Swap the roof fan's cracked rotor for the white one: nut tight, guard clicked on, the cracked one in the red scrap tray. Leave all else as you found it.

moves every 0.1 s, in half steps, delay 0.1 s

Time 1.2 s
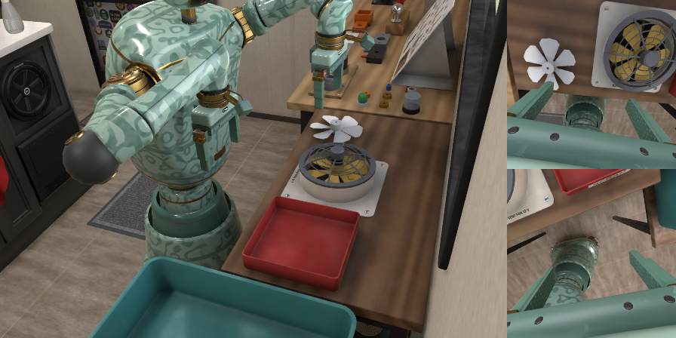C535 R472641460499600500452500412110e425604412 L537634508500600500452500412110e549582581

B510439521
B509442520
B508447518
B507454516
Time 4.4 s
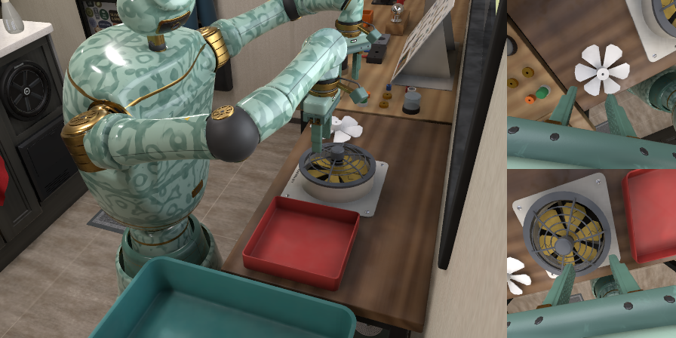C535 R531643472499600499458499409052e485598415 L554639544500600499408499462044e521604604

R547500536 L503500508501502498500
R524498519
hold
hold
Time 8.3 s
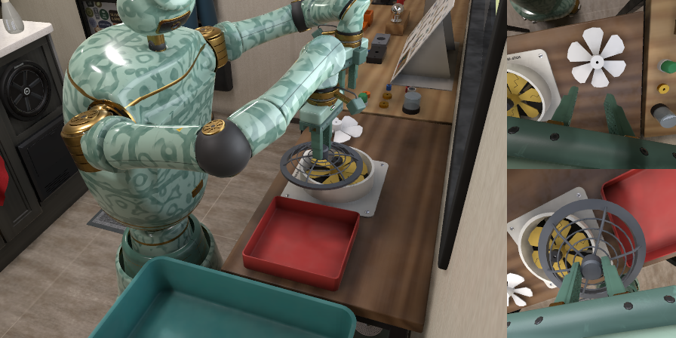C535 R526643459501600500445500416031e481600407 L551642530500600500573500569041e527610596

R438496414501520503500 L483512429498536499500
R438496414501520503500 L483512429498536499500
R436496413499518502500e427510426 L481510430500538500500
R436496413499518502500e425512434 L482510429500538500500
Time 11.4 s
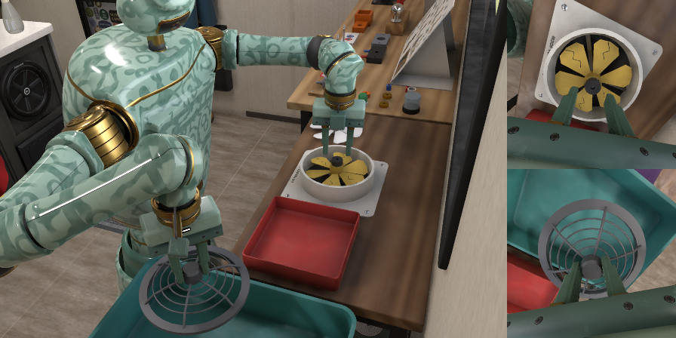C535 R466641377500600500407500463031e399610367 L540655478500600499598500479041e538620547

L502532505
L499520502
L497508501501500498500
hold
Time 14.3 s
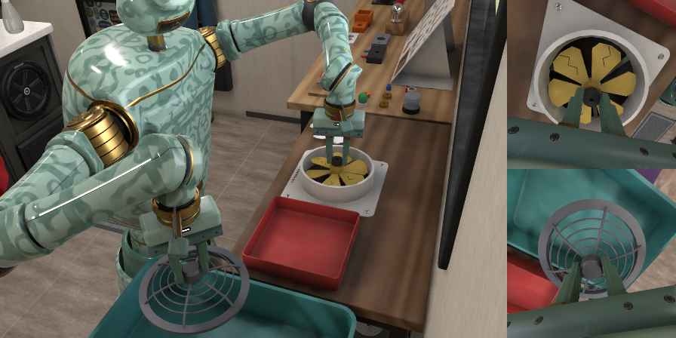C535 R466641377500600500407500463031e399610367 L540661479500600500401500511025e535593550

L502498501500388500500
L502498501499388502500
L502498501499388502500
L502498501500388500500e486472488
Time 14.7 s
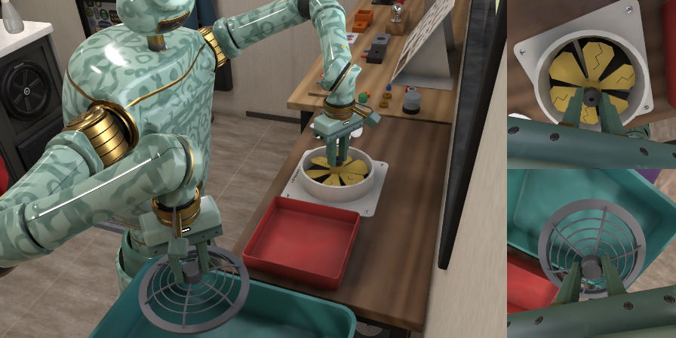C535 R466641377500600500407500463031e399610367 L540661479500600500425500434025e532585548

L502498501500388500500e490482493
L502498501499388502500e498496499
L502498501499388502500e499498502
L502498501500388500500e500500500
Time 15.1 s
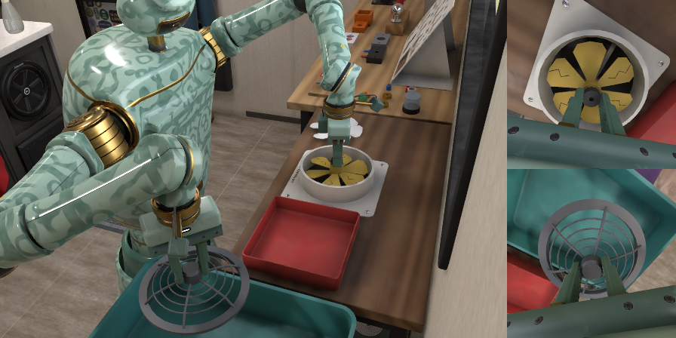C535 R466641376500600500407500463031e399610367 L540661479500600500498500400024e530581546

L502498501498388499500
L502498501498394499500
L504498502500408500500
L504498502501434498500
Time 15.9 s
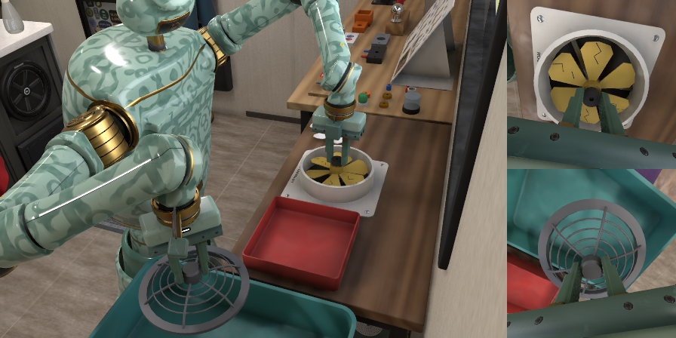C535 R466641377500600500407500463031e399610367 L540661479500600500589500455024e526575543

hold
hold
L497500501500502500500
L496500500500520500500
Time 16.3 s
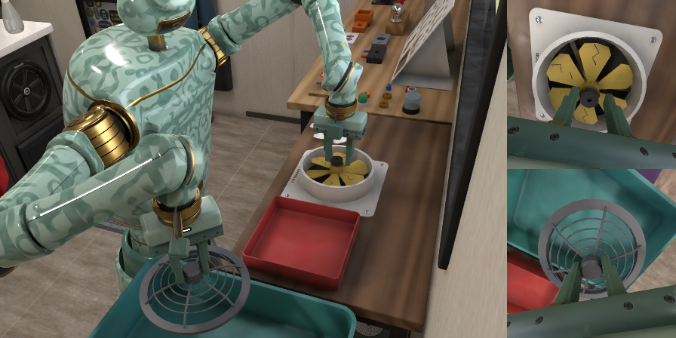C535 R466641377500600500407500463031e399610367 L540661479500600500589500455038e526575543

L497500501500550500500
L499500502500578500500
L498498499500598500500
L498498499500610500500
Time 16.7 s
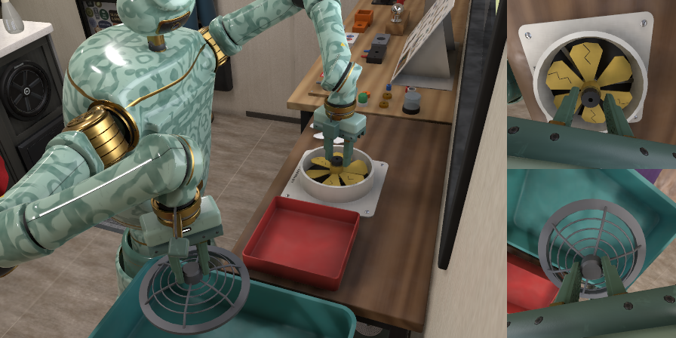C535 R466641377500600500407500463031e399610367 L540661479500600500570500428038e528578545

L499500502500612500500
L499500502500612500500
L499498502500612500500
L498498499500612500500
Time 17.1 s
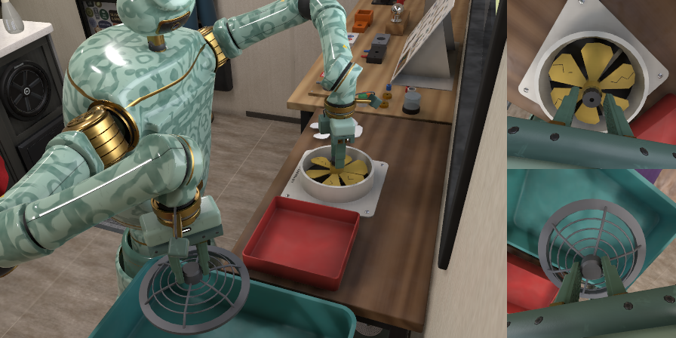C535 R466641377500600500407500463031e399610367 L540661479500600500495500400038e533587549

L498500499500612500500
L497500501500612500500
L499500502500612500500
L499500502499612497500
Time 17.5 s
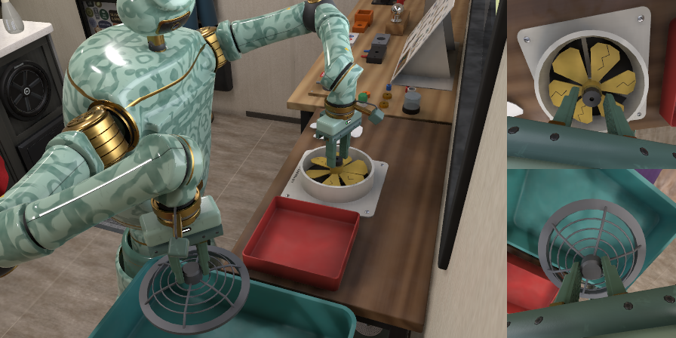C535 R466641377500600500407500463031e399610367 L540661479499600500423500437038e536596550

L497500501499612497500
L497500501500612500500
L500500500500612500500
L500500500500612500500
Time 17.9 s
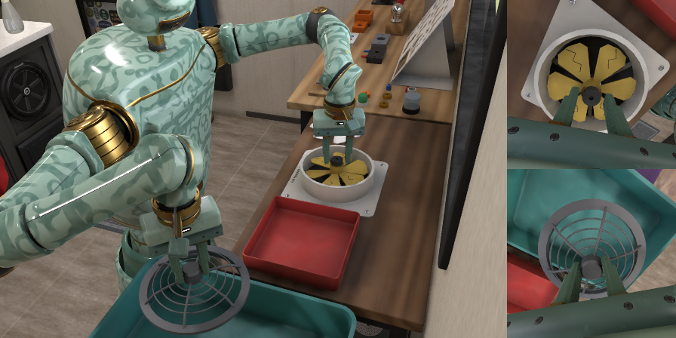C535 R466641377500600500407500463031e399610367 L540661479500600500401500515038e538604551

L499498502501612498500
L497498501501604498500
L497500501498592499500
L499500502500564500500
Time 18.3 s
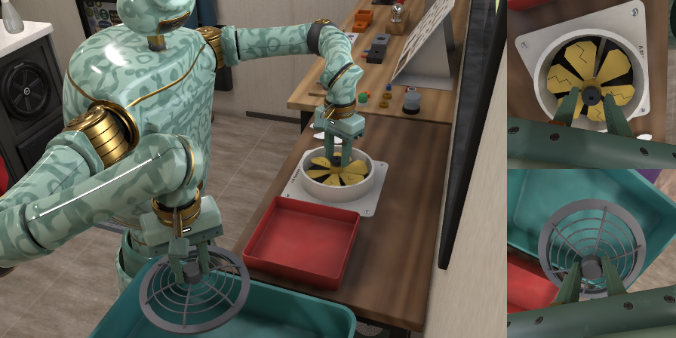C535 R466641377500600500407500463031e399610367 L540661479500600500443500582038e538612551

L499500502500530500500
hold
hold
hold
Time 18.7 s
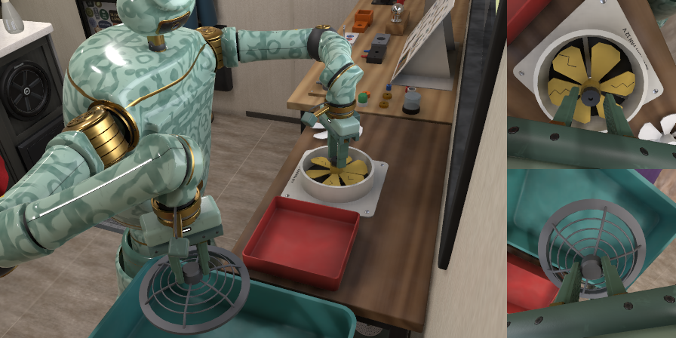C535 R466641377500600500407500463031e399610367 L540661479500600500469500595038e538615551

L500498500500500500462
hold
hold
hold
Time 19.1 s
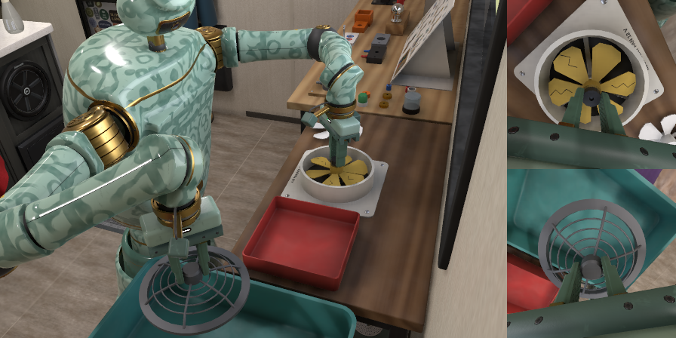C535 R466641376500600500407500463031e399610367 L540661479500600500470500595024e538615550

L499498502500482500500
L499498502500450500500
L499498502500420500500
L499498502502400501500
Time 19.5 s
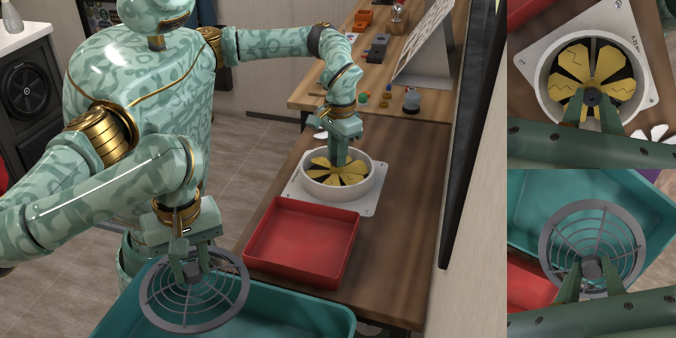C535 R466641377500600500407500463031e399610367 L540661479500600500448500585024e538613551

L499498502502390501500
L499498502500388500500
L499498502502388501500
L499498502502388501500
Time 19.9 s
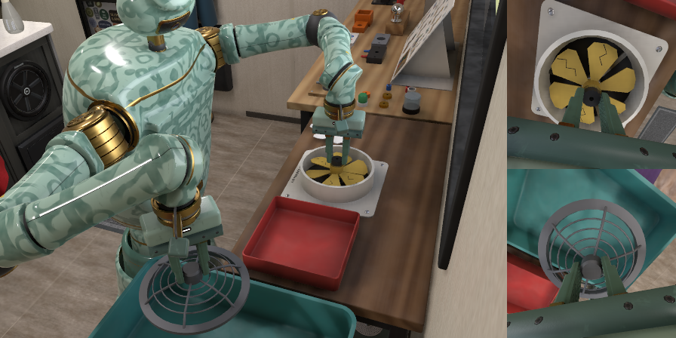C535 R466641377500600500407500463031e399610367 L540661479500600500402500522024e538605551

L499498502500388500500
L499498502499386502500
L499498502499388502500
L499498502501388503500
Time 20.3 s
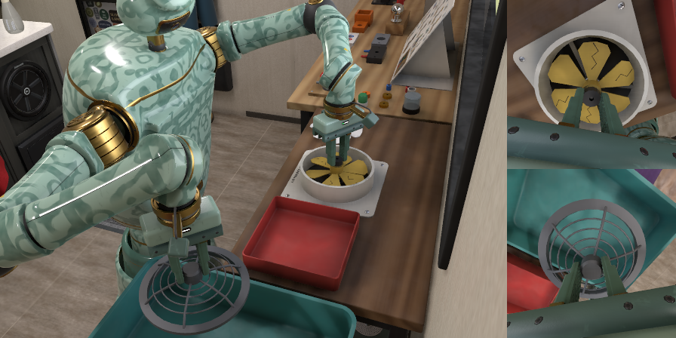C535 R466641377500600500407500463031e399610367 L540661479500600500419500442024e536596551

L499498502501388503500
L499498502500388500500
L499498502500388500500
L501498503500386500500
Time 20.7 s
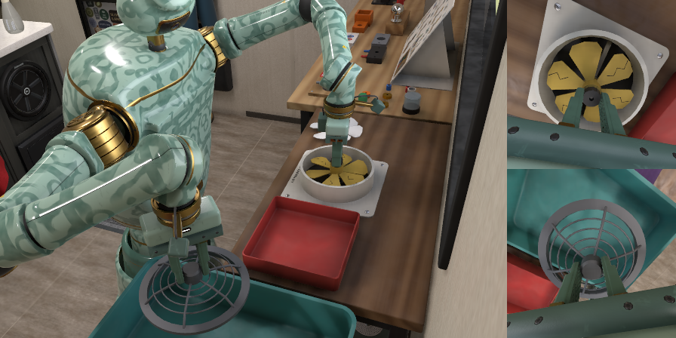C535 R466641377500600500407500463031e399610367 L540661479500600500488500401024e533588549

L501498503500388500500
L500498504500388500500
L500498504500396500500
L500498504500408500500
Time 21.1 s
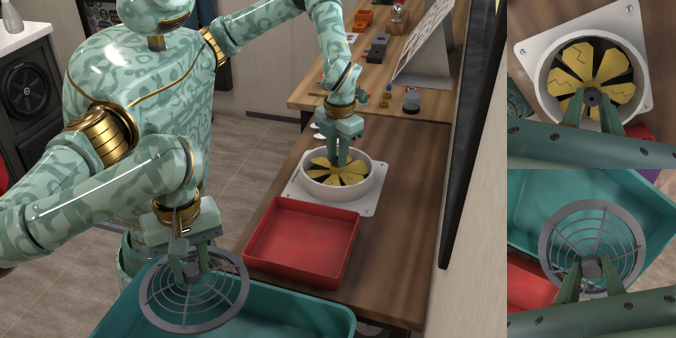C535 R466641376500600500407500463031e399610367 L540661479500600500565500424024e529579545

L501498503501434498500
L501498503501470498500
hold
hold
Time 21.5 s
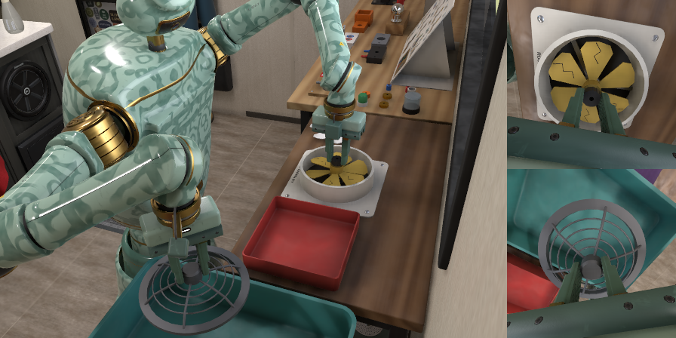C535 R466641376500600500407500463031e399610367 L540661479500600500589500455024e526575543

L500498504500500500514
hold
hold
hold
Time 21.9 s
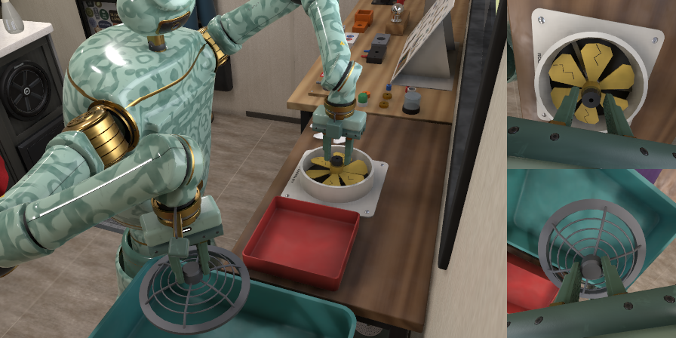C535 R466641377500600500407500463031e399610367 L540661480500600500589500455038e526574543

L498500499501506498500
L498500499500532500500
L498500499500562500500
L500500500500586500500
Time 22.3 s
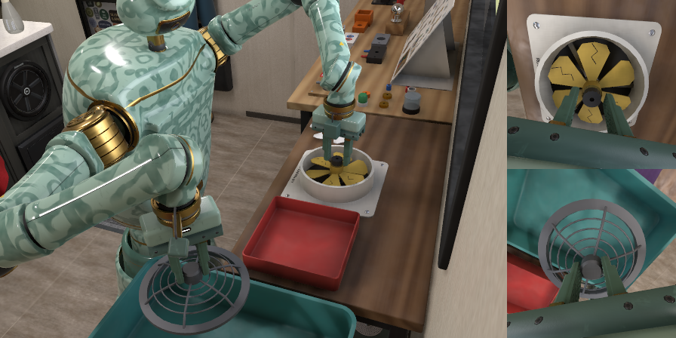C535 R466641377500600500407500463031e399610367 L540661480500600500581500442038e526575543

L499498502500604500500
L499498502500610500500
L499500502500612500500
L500500500500612500500
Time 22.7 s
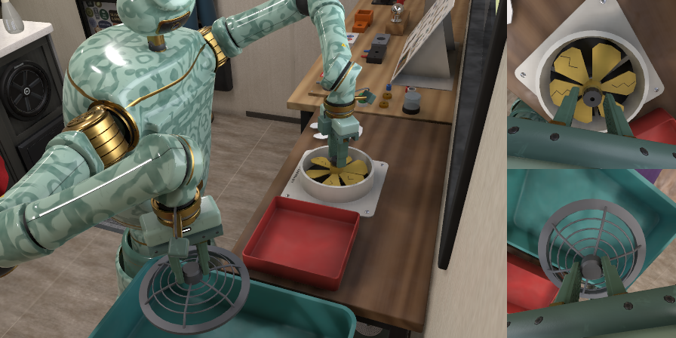C535 R466641377500600500407500463031e399610367 L540661480500600500518500402038e531583547

L498500499500612500500
L498498499500612500500
L499498502498612499500
L499500502498612499500
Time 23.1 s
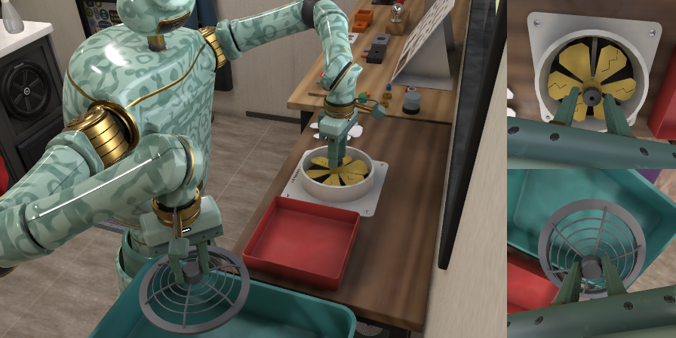C535 R466641377500600500407500463031e399610367 L540660479500600500439500421038e535592550

L499500502501612498500
L498500499501612498500
L498500499500612500500
L500500500500612500500
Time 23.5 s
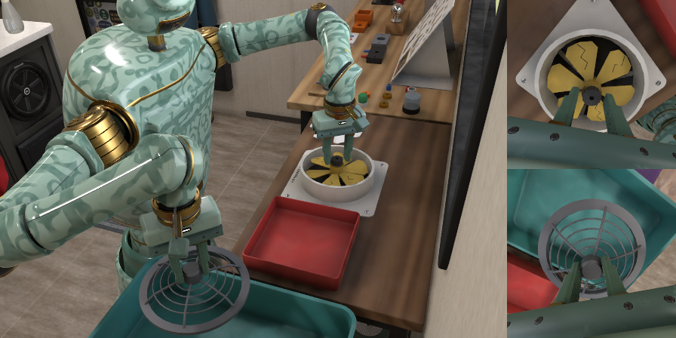C535 R466641377500600500407500463031e399610367 L540661479500600500400500491038e537601551

L500498500500612500500
L499498502501612498500
L497500501499612497500
L497500501498612499500
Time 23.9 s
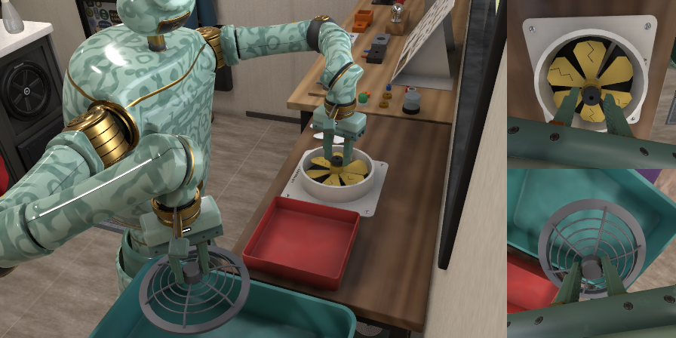C535 R466641377500600500407500463031e399610367 L540660479500600500427500568038e538609551

L500500500500612500500
L500500500500612500500
L500500500501610498500
L497498501499596497500
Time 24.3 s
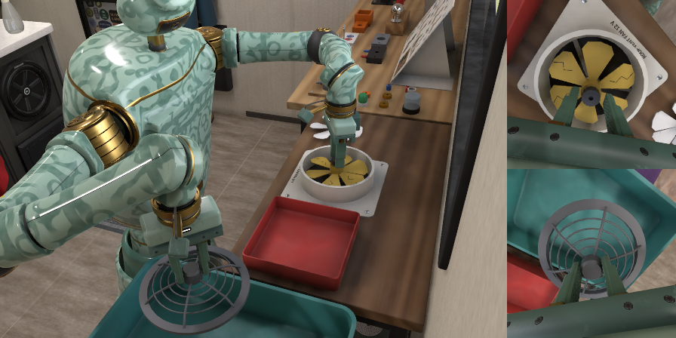C535 R466641377500600500407500463031e399610367 L540661479499600500501500600038e538617550

L497498501498576499500
L499500502500544500500
L500500500
hold
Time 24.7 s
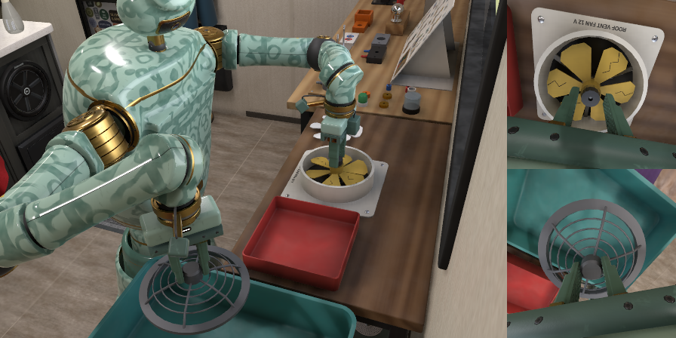C535 R466641377500600500407500463031e399610367 L540661479500600500546500589038e538621549

hold
hold
L499498502500500500462
hold
hold
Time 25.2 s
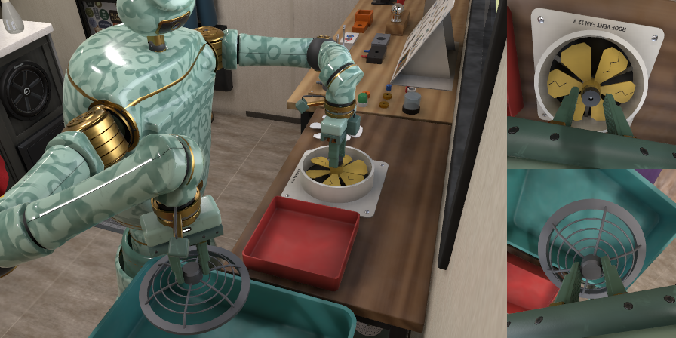C535 R466641377500600500407500463031e399610367 L540661479500600500546500589026e538621549

hold
L502500501500484500500
L502500501500454500500
L501500503500424500500
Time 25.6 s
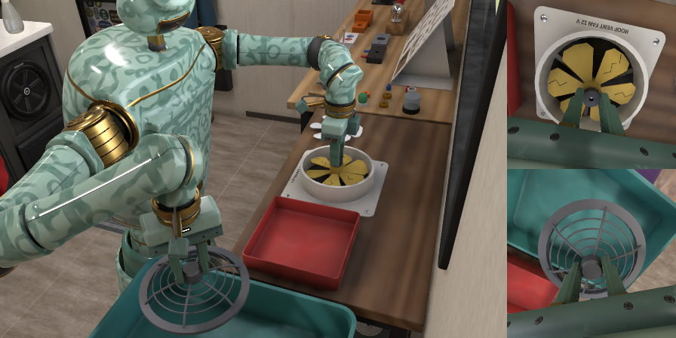C535 R466641377500600500407500463031e399610367 L540661479500600500538500593024e538621549

L501500503500402500500e501472507
L501500503500392500500
L501500503502388501500
L501500503502386501500
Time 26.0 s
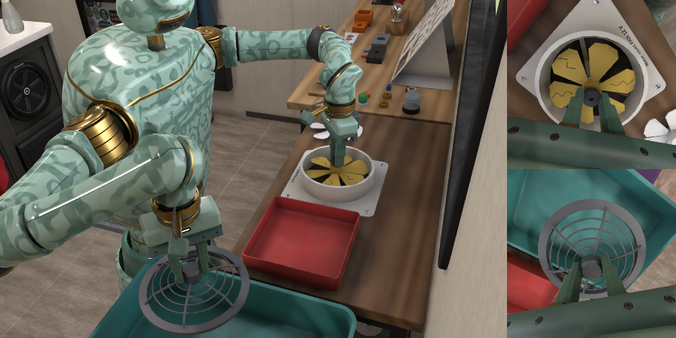C535 R466641377500600500407500463031e399610367 L540661479500600500468500595024e538615550

L501500503500386500500
L501500503502386501500
L500500504502386501500
L500500504500386500500
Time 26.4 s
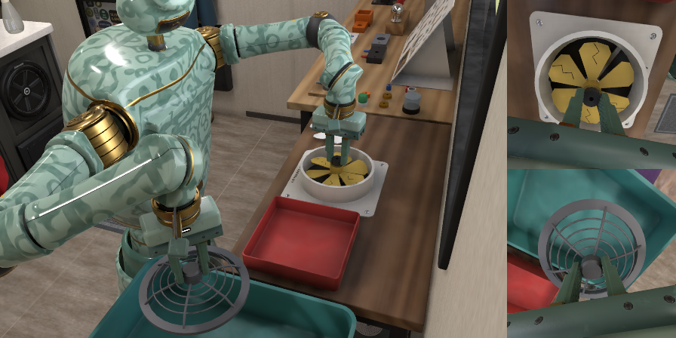C535 R466641377500600500407500463031e399610367 L540660479500600500408500539024e538606551

L500498504502386501500
L500498504502386501500
L498498504502386501500
L498498504502386501500
